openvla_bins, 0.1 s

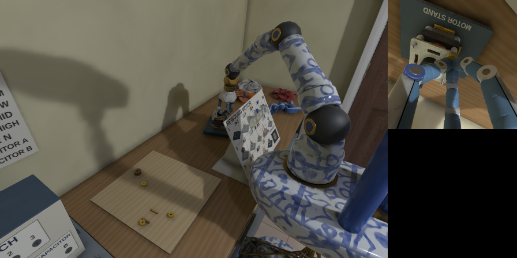R 173 -89 1188, -6 77 63, -46 54 -70, 0, tips 0 -8 147, 6 4 147, -7 4 147. Base. Camera 681, 0 -85 -53

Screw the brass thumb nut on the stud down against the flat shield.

128 129 129 131 99 104 1 128 128 128 128 128 128 128 128 128 128 128 128
